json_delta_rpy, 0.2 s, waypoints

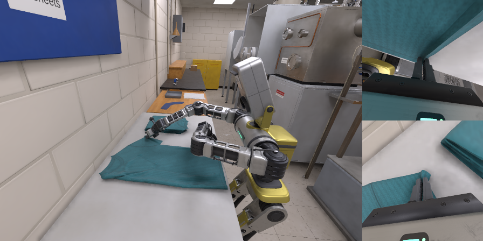R 685 -329 868, 58 -37 -73, -53 -85 1, 5. L 188 -209 867, -46 -12 -88, 25 -97 0, 5. Base. Camera 383 753 1501, 4 -91 -41, -100 -6 4

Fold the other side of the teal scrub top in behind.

{"right": {"position": {"x": 1.2, "y": 1.8, "z": -2.9}, "rotation": {"roll": 0.1, "pitch": 0.3, "yaw": 0.0}, "grip": 0.06}, "left": {"position": {"x": -0.3, "y": 3.0, "z": -3.0}, "rotation": {"roll": 0.3, "pitch": 0.0, "yaw": -0.1}, "grip": 0.06}, "base": {"forward": -0.1, "left": 0.0, "turn_left": 0.0}}
